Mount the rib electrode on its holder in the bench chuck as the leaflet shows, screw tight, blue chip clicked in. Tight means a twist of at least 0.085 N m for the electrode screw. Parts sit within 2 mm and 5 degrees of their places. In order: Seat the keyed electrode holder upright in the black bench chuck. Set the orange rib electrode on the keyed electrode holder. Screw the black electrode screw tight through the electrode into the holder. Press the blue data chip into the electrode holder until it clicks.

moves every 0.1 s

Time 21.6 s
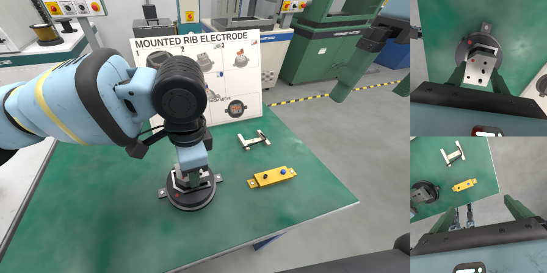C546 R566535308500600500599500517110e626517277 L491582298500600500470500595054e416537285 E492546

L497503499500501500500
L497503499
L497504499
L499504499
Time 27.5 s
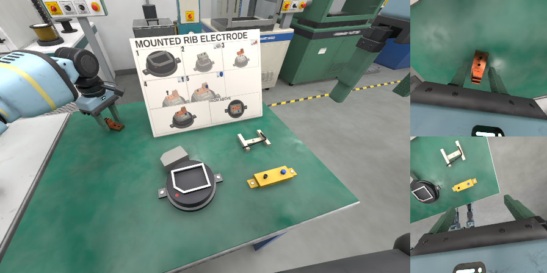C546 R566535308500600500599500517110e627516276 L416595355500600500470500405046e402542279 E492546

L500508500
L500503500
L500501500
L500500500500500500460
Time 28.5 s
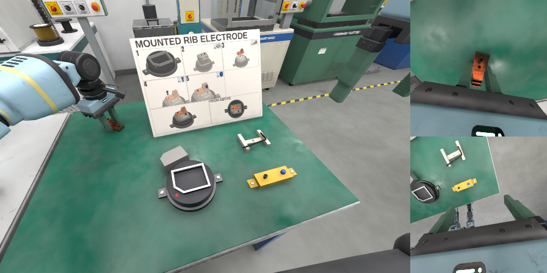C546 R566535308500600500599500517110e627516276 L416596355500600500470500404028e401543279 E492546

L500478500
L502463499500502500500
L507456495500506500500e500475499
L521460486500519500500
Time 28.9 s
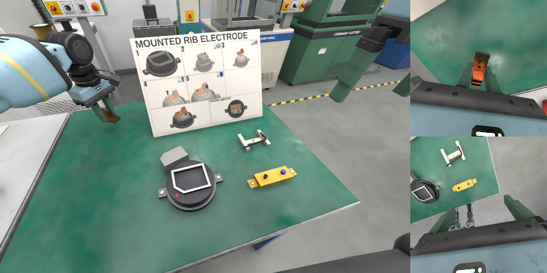C546 R566535308500600500599500517110e627516276 L417583354500600500467500406028e402537279 E492546

L534470476500532500500
L541484469500540499500
L544490467500544499500
L546495466499545499500e495499497
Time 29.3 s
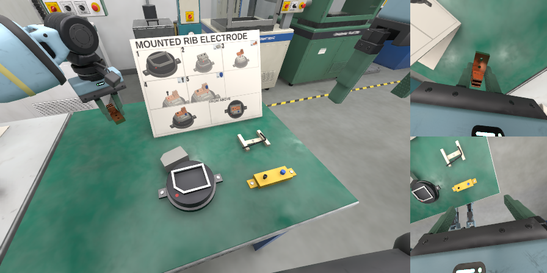C546 R566536308500600500599500517110e627516276 L434575342500600501422501437028e396534276 E492546

L547496466499545500500e500498500
L547497466500545500500e504497502
L546497466500545499500
L546495467500545499500
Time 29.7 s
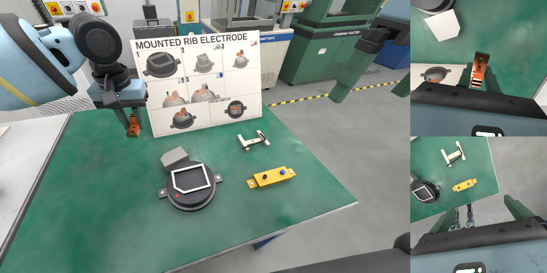C546 R566536308500600500599500517110e627516276 L453574328500600501400500499028e397533276 E492546

L547499465499545500500
L547496466500545500500
L546496466500544499500e520498510
L545496466500544499500e522497510
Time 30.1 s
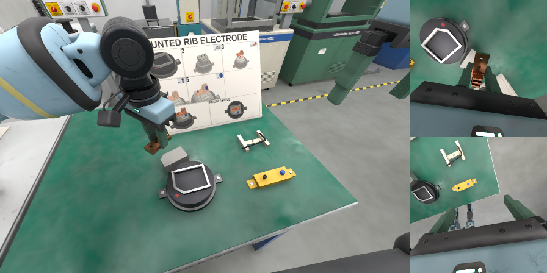C546 R566536308500600500599500517110e627516276 L473573313501600501421500562028e404533280 E492546

L543496468500542500500e527497511
L537499473500535500500e523500509
L528505479500527500500e519503507
L516510488500517500500e510505504
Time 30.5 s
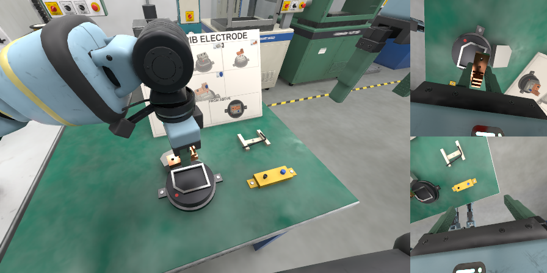C546 R566535308500600500599500517110e626516276 L488573302500600500463500593028e414533284 E491546

L508513494500508500500
L503509498
L501502499
hold
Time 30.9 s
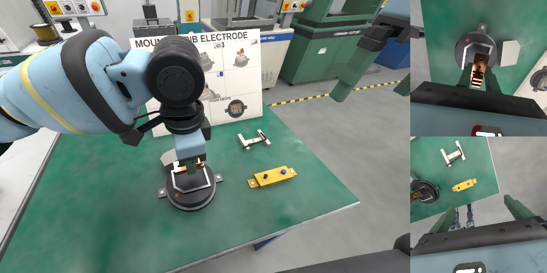C546 R566535308500600500599500517110e626516276 L491576300501600500470500595028e416534285 E492546

L500500500
hold
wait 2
L500500500
L499502500500501499500
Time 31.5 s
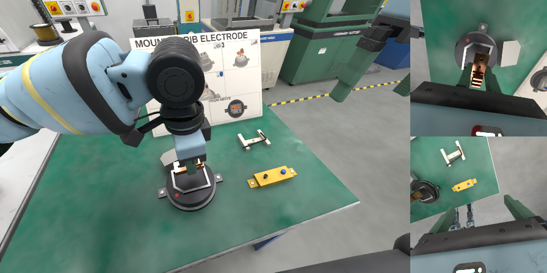C546 R566535308500600500599500517110e626516276 L491576300501600500470500595028e416535285 E492546

L499504500
L499504500
L499504500
L499504500
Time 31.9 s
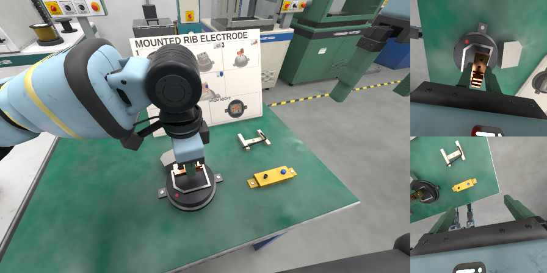C546 R566535308500600500599500517110e626516276 L490579300501600500471500596028e415536285 E492546

L500504500
L500504500500501500500
L500504500
L500504500
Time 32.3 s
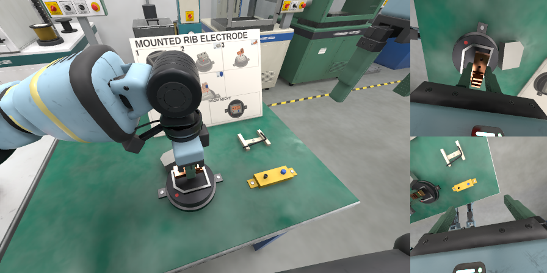C546 R566535308500600500599500517110e626516276 L490581300501600500472500596028e414537285 E492546

L500503500
hold
L500500500
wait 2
L500500500500500500512
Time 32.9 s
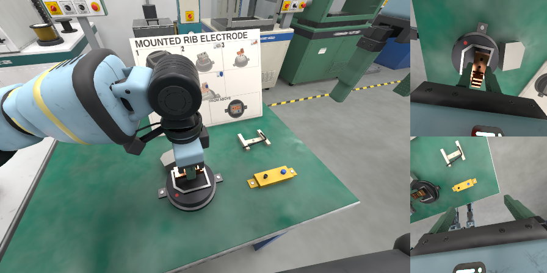C546 R566535308500600500599500517110e626516276 L490582300501600500472500596028e414538285 E492546

hold
hold
hold
hold
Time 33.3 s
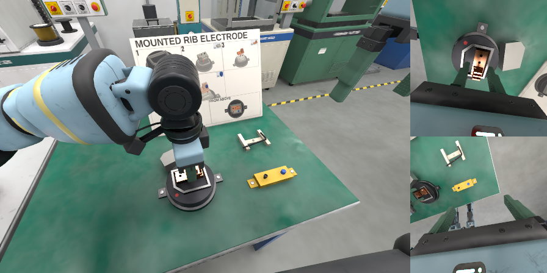C546 R566535308500600500599500517110e626516276 L490582300501600500472500596040e414538285 E492546

hold
hold
L503503500
L505507501500500501500
L506508502
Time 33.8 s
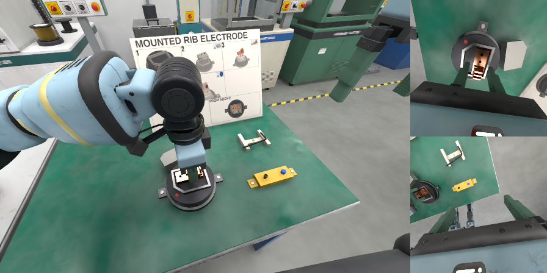C546 R566535308500600500599500517110e627516276 L491583300501600500472500596040e416539285 E492546

L505507501500499501500
L503505500
hold
hold
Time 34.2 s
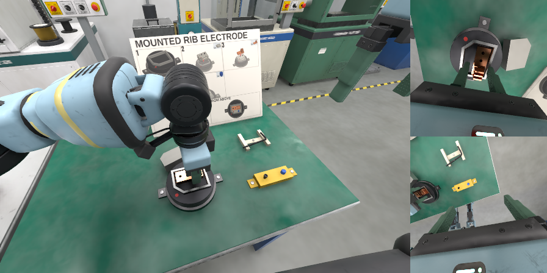C546 R566535308500600500599500517110e627516276 L493585301500600500471500596040e417540286 E492546

hold
hold
L500500500500500500460
hold
hold
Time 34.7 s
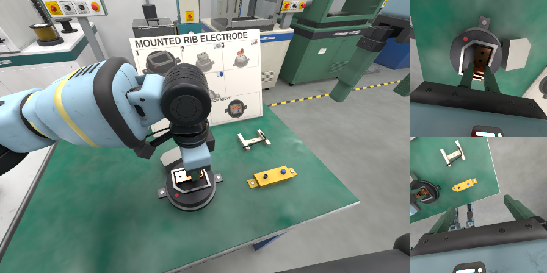C546 R566535308500600500599500517110e626516276 L493585301500600500471500596024e417540286 E492546

hold
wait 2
L501492500
L499483500
L491477498
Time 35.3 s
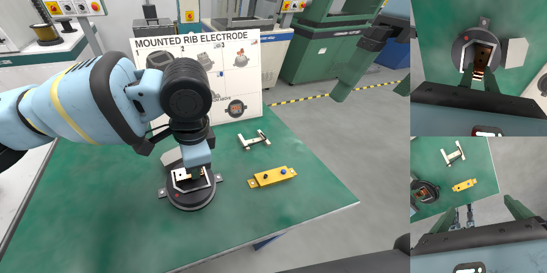C546 R566535308500600500599500517110e626516276 L493582301500600500471500596024e417538285 E492546

L479477496
L465486492e467493488
L453497490e456499482
L448503488e451505477
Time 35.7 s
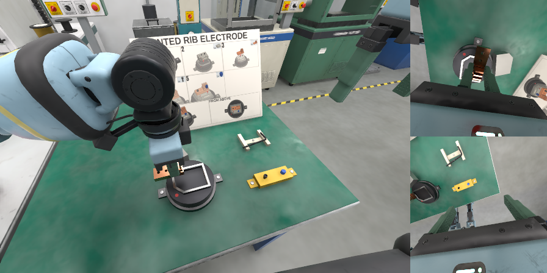C546 R566535308500600500599500517110e626516276 L479576298500600501471499596024e404536280 E492546

L448504488e453507474
L448505488e454507470
L448505488e456505466
L448504488
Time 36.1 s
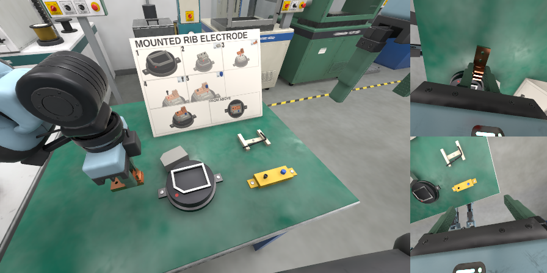C546 R566535308500600500599500517110e627516276 L456579292500600501471500596024e384539267 E492546

L448503489
L448505488
L450505489
L460509491
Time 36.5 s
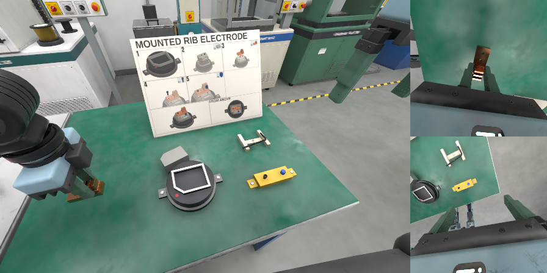C546 R566536308500600500599500517110e627516276 L435581287500600501471500596024e369542248 E492546

L471513493
L482518495
L490519498
L495518499
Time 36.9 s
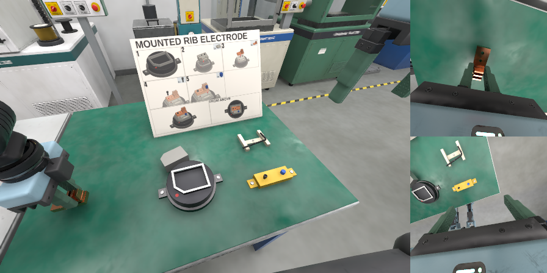C546 R566536308500600500599500517110e627516276 L426588285500600500471500596024e364545239 E492546

L498515500
L499509500
hold
hold
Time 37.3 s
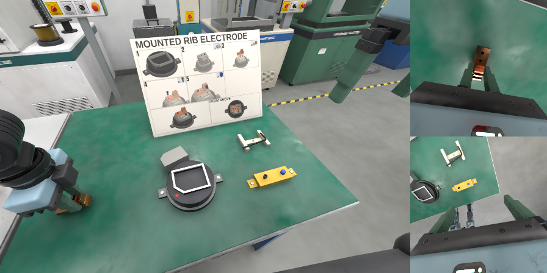C546 R566535308500600500599500517110e627516276 L425593285500600500471500596024e364547238 E492546

hold
L501500499
L501503500e500498501
L500505500e501498501
L500505500
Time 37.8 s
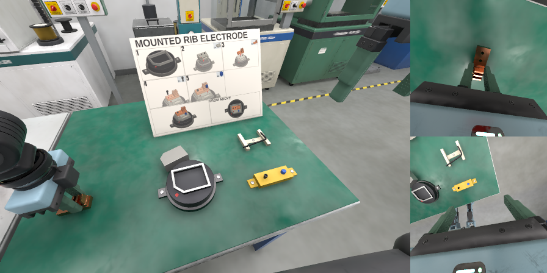C546 R566535308500600500599500517110e626516276 L425594285500600500471500596024e364546238 E492546

L500504500
R500500500 L500499500
hold
hold
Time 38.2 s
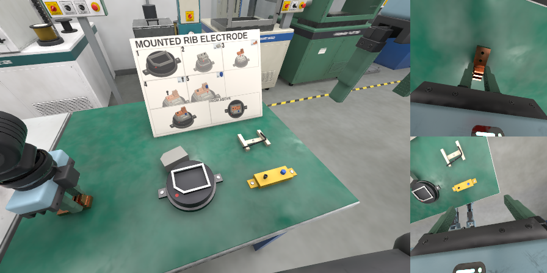C546 R566535308500600500599500517110e627516276 L425594285500600500471500596024e364546238 E492546

hold
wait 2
L500500500500500500518
hold
hold
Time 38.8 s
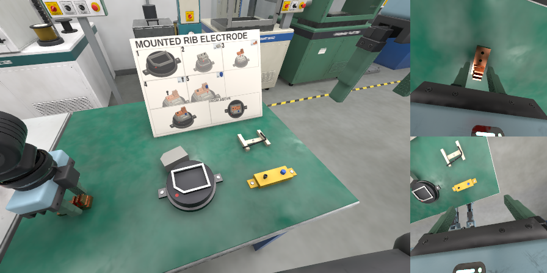C546 R566535308500600500599500517110e626516276 L425594285500600500471500596042e364546238 E492546

hold
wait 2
L500490500500500500518
L501479500500501500540
L505469503501504501540
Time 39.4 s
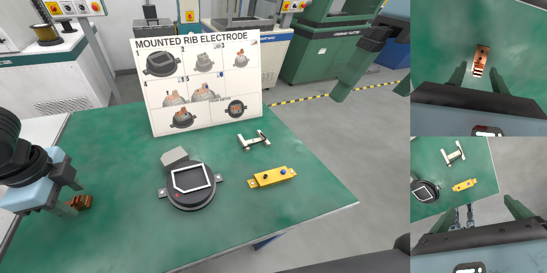C546 R566535308500600500599500517110e627516276 L425590285500600501471500596060e364545238 E492546

L512466508503508503532
L526474517506518506500
L539487525509527509500e528489546
L546495528510532511500e537488550
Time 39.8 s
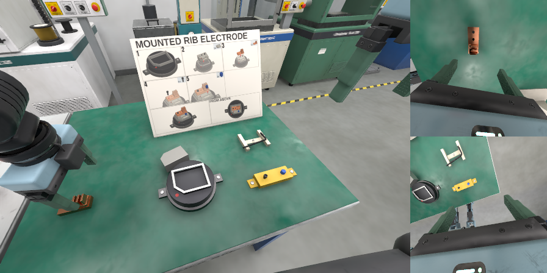C546 R566535308500600500599500517110e627516276 L435579291493599510496490599092e371540252 E492546

L547495528510532513500e541481547
L545495528509531515500e544475542
L545494528508531516500e548468536
L545494528507531517500e552472532
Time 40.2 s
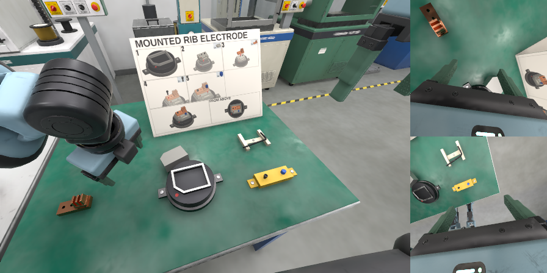C546 R566535308500600500599500517110e626516276 L455577304481594528545483588092e390529271 E492546

L545495527506530518500e553479528
L541498525505526518500
L534501521504521516500
L525507515503515512500
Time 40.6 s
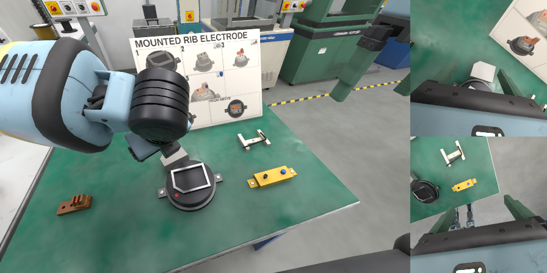C546 R566535308500600500599500517110e626516276 L472576314471585544578495563092e411523281 E492546

L516513509502510508500
L508516505501506504500
L503515502500502501500
L500510500
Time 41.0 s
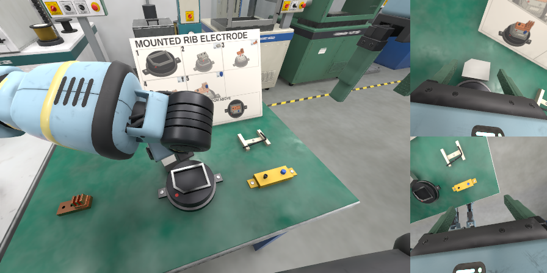C546 R566535308500600500599500517110e626516276 L477582317468582548584500555092e418525284 E492546

L500504500
hold
hold
hold
L500506500
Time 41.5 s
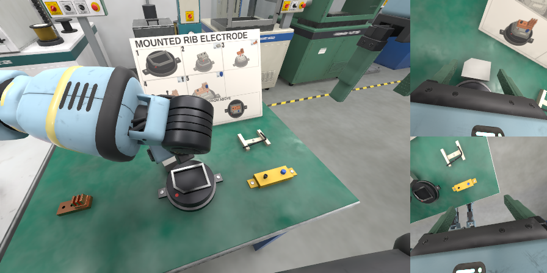C546 R566535308500600500599500517110e626516276 L477583317469582548584500555092e418526284 E492546

L500512499
L500518499
L500520500
L500517500
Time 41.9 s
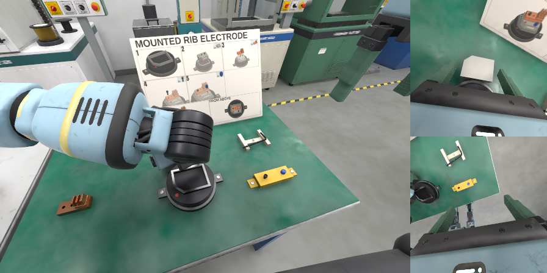C546 R566535308500600500599500517110e626516276 L477589317469582548584500555092e418530285 E492546

L500512500
L500506500
hold
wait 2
L500501500
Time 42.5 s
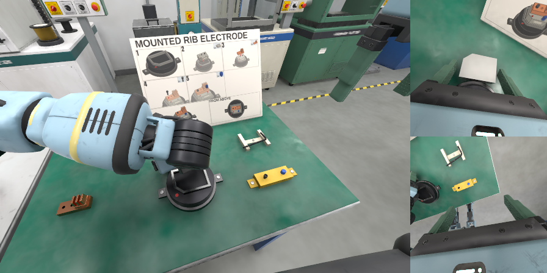C546 R566535308500600500599500517110e626516276 L477593317469582548584500555092e418532285 E492546

L500503500
L500504500
L501504500
L501503500
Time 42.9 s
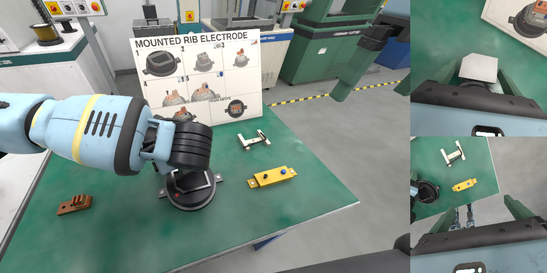C546 R566535308500600500599500517110e626516276 L477594317469582548584500555092e418533285 E492546

L500502500
hold
hold
hold
L500500500500500500460
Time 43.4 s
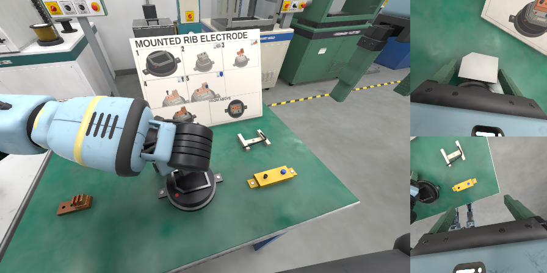C546 R566535308500600500599500517110e626516276 L477595317469582548584500555092e418533285 E492546

L500500500500500500460
L500500500500500500460
L500500500500500500460
L500500500500500500490
L500500500500500500490
L500500500500500500490
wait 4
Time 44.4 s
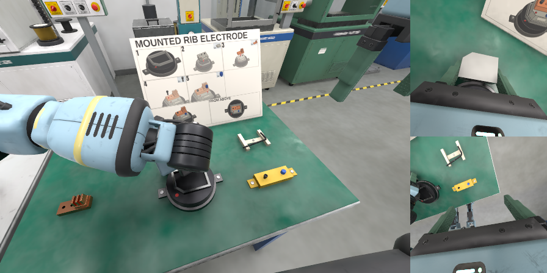C546 R566535308500600500599500517110e626516276 L477595317469582548584500555072e418533285 E492546

L500490500
L499481499499500499500
L494479496492500494500
L488482493484500489500
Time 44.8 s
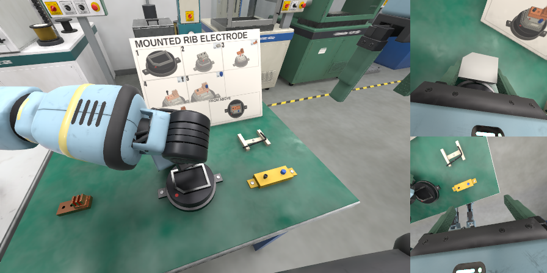C546 R566535308500600500599500517110e626516276 L476589316472585543584500555072e415530284 E492546

L484489491478500486500e464501487
L483496489476500485500e464509486
L483500488475499484500e467514486
L483500487475499484500e472517487
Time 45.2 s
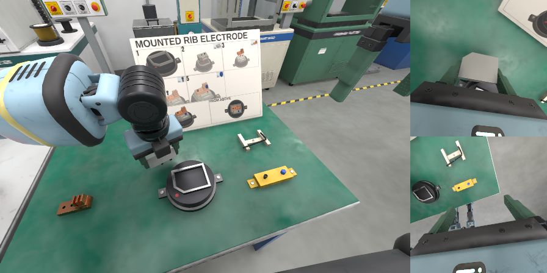C546 R566535308500600500599500517110e626516276 L469586312493599511583500555072e400534278 E492546

L483498487475500484500e477517488
L483497488475500484500e481517489
L483497488475499484500e483517489
L483497488475499484500e487518491
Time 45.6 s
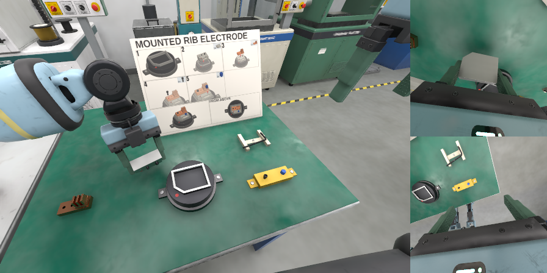C546 R566535308500600500599500517110e627516276 L462586306517595474583500555072e392541273 E492546

L483497489477500485500e491518493
L485499490479500487500e494517495
L489505492483500490500e496514496
L493509494489500493500e498513497
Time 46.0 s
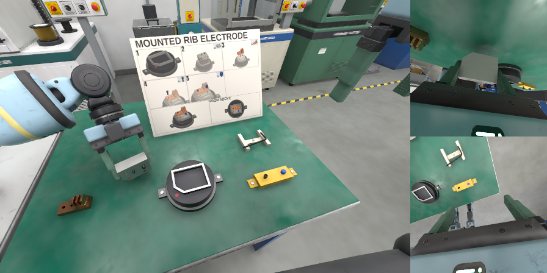C546 R566535308500600500599500517110e627516276 L456585302535578447583500556072e388548270 E492546

L496512497495500497500
L498513498498500499500
L500508500
L500502500
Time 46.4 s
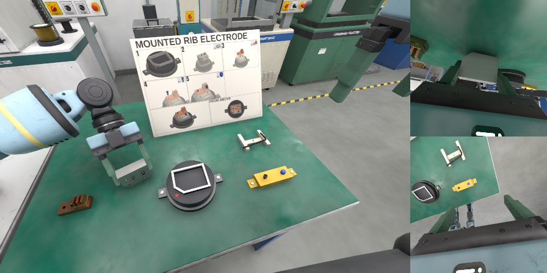C546 R566535308500600500599500517110e627516276 L455590301537574444583500556072e388553270 E492546

hold
hold
hold
L500501501
L500503501
